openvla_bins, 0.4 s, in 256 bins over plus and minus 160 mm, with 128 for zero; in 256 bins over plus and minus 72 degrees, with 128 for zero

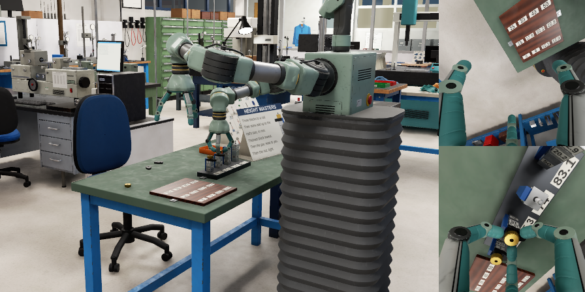R -1 29 2214, -1 98 22, 81 13 -57, 30, tips 0 -23 133, 20 12 133, -20 12 133. L -131 -96 1723, -1 98 21, 54 -18 82, 142, tips 0 82 147, 71 -41 147, -71 -41 147. Base. Camera 582, 1 -98 -22

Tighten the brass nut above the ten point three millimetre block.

127 128 128 128 43 109 54 128 128 128 128 128 128 128 128 128 128 128 128 128 128 128 255 128 128 128 128 128 128 128 128 128 128 128 128
